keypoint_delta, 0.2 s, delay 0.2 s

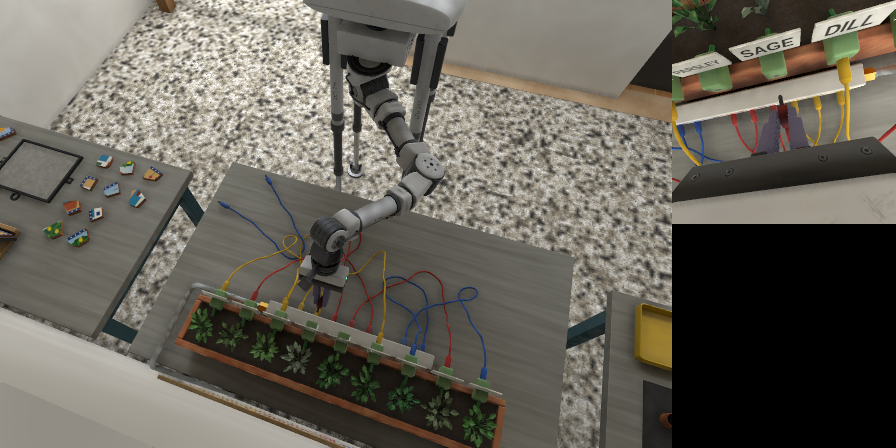R -68 1031 314, -12 91 -40, -95 1 32, 13. Base. Camera 1169, -3 89 46, 100 3 0

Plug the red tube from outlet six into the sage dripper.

R498502496487500504511500496
